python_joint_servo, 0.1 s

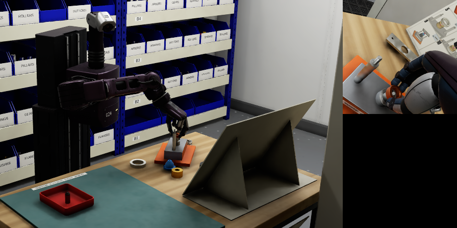R joints 125 61 -110 121 83 -65 48, 474 -179 86, 0 0 -100, 97 25 0, 16, tips 12 25 105, 20 54 105, 5 53 106, -8 35 48, -18 35 43. Torso joints 505. Base. Camera 1176 -1876 759, -37 87 -31, 91 40 4
arm.servo_j([2.179, 1.060, -1.911, 2.104, 1.448, -1.137, 0.845])
arm.gripper.move(0.016)
arm.move_thumb(0.012, 0.025, 0.105)
arm.move_index(0.020, 0.054, 0.105)
arm.move_middle(0.005, 0.053, 0.106)
arm.move_ring(-0.008, 0.035, 0.048)
arm.move_little(-0.018, 0.035, 0.043)
torso.move(0.505)
base.move(0.000, 0.000, 0.000)

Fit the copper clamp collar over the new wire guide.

arm.servo_j([2.168, 1.065, -1.915, 2.112, 1.433, -1.129, 0.851])
arm.gripper.move(0.001)
arm.move_thumb(0.013, 0.037, 0.101)
arm.move_index(0.019, 0.047, 0.103)
arm.move_middle(0.005, 0.046, 0.102)
